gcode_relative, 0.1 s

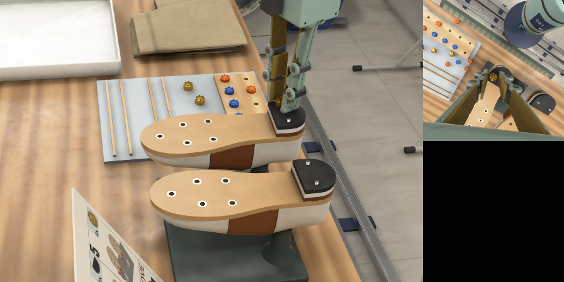R 483 -128 1075, 0 0 -100, -41 91 0, 29. Base. Camera 818 810 1737, -17 -77 -62, -98 18 5

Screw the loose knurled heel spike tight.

G91 G1 X0.0 Y0.0 Z0.0 A0.0 B0.0 C8.8 S28.6
